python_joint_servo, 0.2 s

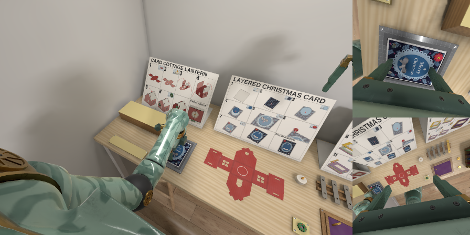R joints 90 -17 42 44 55 164 100, 604 -215 418, 0 0 -100, -17 -99 0, 110. L joints 24 -7 8 77 32 -123 126, 459 234 22, -4 1 -100, 100 -1 -4, 94. Torso joints 441. Base. Head 29 46. Camera 106 39 659, 61 33 -72, 48 -88 0
right.servo_j([1.571, -0.297, 0.728, 0.762, 0.967, 2.867, 1.744])
right.gripper.move(0.110)
left.servo_j([0.426, -0.130, 0.145, 1.342, 0.561, -2.152, 2.198])
left.gripper.move(0.094)
torso.move(0.441)
base.move(0.000, 0.000, 0.000)
head.move(0.500, 0.799)

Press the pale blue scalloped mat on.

right.servo_j([1.572, -0.296, 0.727, 0.761, 0.968, 2.867, 1.745])
left.servo_j([0.427, -0.131, 0.146, 1.339, 0.561, -2.154, 2.199])
